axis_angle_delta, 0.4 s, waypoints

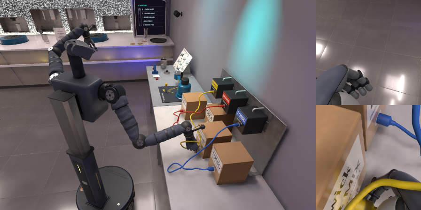R 225 -739 58, 64 -10 -76, -72 -43 -55, 18, tips 13 31 124, 25 65 125, 6 64 125, -11 43 56, -22 42 51. L 599 323 517, 11 -47 -87, -33 -85 41, 44, tips 14 -17 125, 21 -77 125, 4 -76 126, -12 -77 121, -28 -79 109. Base. Camera -709 -812 1015, 77 30 -56, 37 -93 0

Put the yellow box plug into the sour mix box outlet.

right position: 0.9 -0.8 0.2; rotation: 0.61 -0.47 -0.64 2.7; gripper: 0.4; thumb: 0.7 3.5 -1.6; index: -0.3 -1.7 -0.6; middle: -0.1 -1.9 -0.9; ring: 0.0 0.0 0.0; little: 0.0 0.0 0.0
left position: 0.1 -0.1 0.0; thumb: 0.0 0.0 0.0; index: 0.0 0.0 0.0; middle: 0.0 0.0 0.0; ring: 0.0 0.0 0.0; little: 0.0 0.0 0.0
base: 0.0 0.0 0.0
